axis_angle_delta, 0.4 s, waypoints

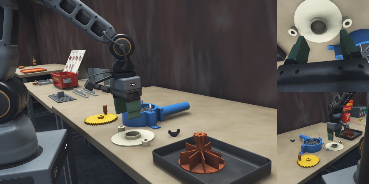R 393 11 80, 0 1 -100, -40 92 0, 66. Base. Camera 353 -709 279, 10 98 -20, 99 -12 -8

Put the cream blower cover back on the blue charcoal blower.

position: -0.7 -1.4 -2.5; rotation: -0.92 0.38 0.08 0.3
base: 0.0 0.0 0.1
